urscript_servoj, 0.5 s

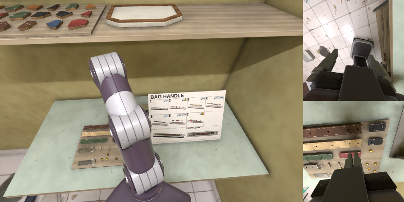R joints 37 26 22 116 1 16 16, 319 -381 75, 1 0 -100, -80 -59 0, 7. L joints 5 8 22 113 0 37 -5, 381 218 182, 0 0 -100, 0 -100 0, 94. Torso joints 722. Base. Head -64 47. Camera -23 -72 778, 30 -62 -73, -90 -44 0
servoj([0.6419, 0.4554, 0.3781, 2.0221, 0.0125, 0.2796, 0.2804]) # right
rq_move(235) # right
servoj([0.0926, 0.1394, 0.3892, 1.9723, -0.0011, 0.6423, -0.0916]) # left
rq_move(0) # left
set_torso([0.722])
set_base([0.000, 0.000, 0.0000])
set_head([-1.1138, 0.8149])

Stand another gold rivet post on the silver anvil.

servoj([0.5564, 0.4032, 0.5064, 2.1907, 0.0209, 0.0462, 0.3569]) # right
rq_move(232) # right
servoj([0.0931, 0.1400, 0.3894, 1.9719, 0.0004, 0.6415, -0.0935]) # left
set_base([0.000, 0.000, -0.0002])
